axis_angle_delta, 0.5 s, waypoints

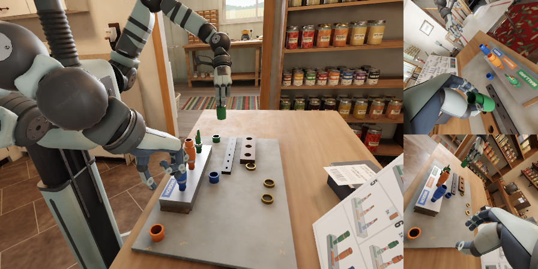R 428 -273 217, 0 1 -100, 58 81 1, 34, tips 13 16 105, 20 62 105, 5 62 105, -8 34 56. L 467 149 210, -1 1 -100, -22 98 1, 18, tips 13 -23 105, 21 -53 105, 6 -55 105, -9 -37 47. Base. Camera 582 -566 460, -23 86 -45, 97 22 -8

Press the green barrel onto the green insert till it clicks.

right position: 0.1 0.0 0.0; rotation: -0.32 -0.94 0.12 0.1; gripper: 3.4; thumb: 0.0 0.0 0.0; index: 0.0 0.0 0.1; middle: 0.0 0.0 0.0; ring: 0.0 0.0 0.0
left position: -7.9 -4.7 -1.3; rotation: 0.02 0.02 -1.00 3.0; gripper: 0.4; thumb: 0.1 -0.9 -0.2; index: -0.1 0.5 -0.2; middle: 0.0 0.3 -0.1; ring: 0.0 0.0 0.0
base: 0.0 0.0 0.0
